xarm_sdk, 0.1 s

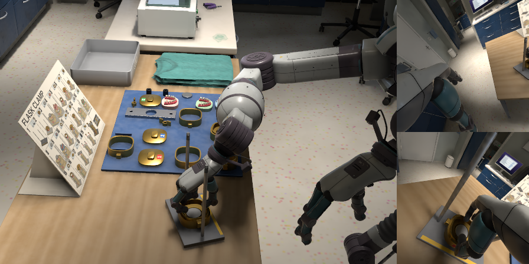R 744 153 49, 0 0 -100, 96 29 0, 24, tips 24 27 134, 26 87 136, 9 56 79. L 475 491 322, 1 0 -100, -92 -39 -1, 119, tips 22 14 152, 30 -130 154, 6 -130 154. Base. Camera 792 1243 1019, -4 -84 -54, -100 2 4
right.set_servo_cartesian([744.0, 152.6, 49.0, -179.8, -0.3, 107.2])
right.set_gripper_position(172)
right.move_thumb(23.9, 27.4, 133.6)
right.move_index(25.6, 87.4, 135.8)
right.move_middle(9.0, 56.2, 79.0)
left.set_servo_cartesian([475.4, 491.4, 322.0, -179.6, -0.3, -67.2])
left.set_gripper_position(850)
left.move_thumb(21.5, 13.7, 151.9)
left.move_index(29.9, -129.6, 153.6)
left.move_middle(5.8, -130.1, 154.5)
base.move(0.0, 0.0, 0.0)

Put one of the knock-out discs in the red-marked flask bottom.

right.set_servo_cartesian([744.1, 152.6, 53.0, -179.9, -0.3, 107.2])
right.set_gripper_position(192)
right.move_thumb(24.0, 25.6, 133.8)
right.move_index(25.5, 89.1, 135.9)
right.move_middle(9.1, 56.3, 78.9)
left.set_servo_cartesian([475.5, 491.4, 321.9, -179.6, -0.3, -67.2])
base.move(0.2, -0.1, 0.0)
